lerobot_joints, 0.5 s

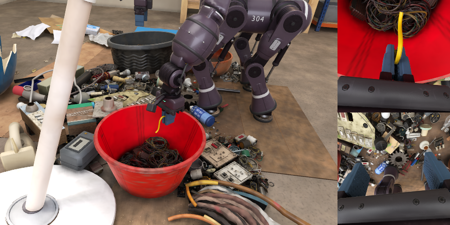R joints 63 13 -52 87 15 -90 67, 510 81 420, 0 0 -100, 0 -100 0, 94. L joints 30 30 11 42 50 -37 9, 335 552 196, 1 -1 -100, 73 -69 1, 4. Torso joints 21. Camera 308 1336 719, 3 -85 -53, -100 -7 6
{"right_j1.pos": 63.0, "right_j2.pos": 12.6, "right_j3.pos": -52.4, "right_j4.pos": 86.7, "right_j5.pos": 15.0, "right_j6.pos": -89.7, "right_j7.pos": 66.7, "right_grip.pos": 100, "left_j1.pos": 30.1, "left_j2.pos": 30.1, "left_j3.pos": 11.2, "left_j4.pos": 41.6, "left_j5.pos": 50.1, "left_j6.pos": -36.7, "left_j7.pos": 8.7, "left_grip.pos": 4, "t1.pos": 21.3}

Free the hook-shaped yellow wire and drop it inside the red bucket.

{"right_j1.pos": 63.0, "right_j2.pos": 12.6, "right_j3.pos": -52.4, "right_j4.pos": 86.7, "right_j5.pos": 15.1, "right_j6.pos": -89.7, "right_j7.pos": 66.7, "right_grip.pos": 100, "left_j1.pos": 37.9, "left_j2.pos": 30.3, "left_j3.pos": 12.5, "left_j4.pos": 26.1, "left_j5.pos": 56.5, "left_j6.pos": -32.2, "left_j7.pos": -3.2, "left_grip.pos": 37, "t1.pos": 21.3}
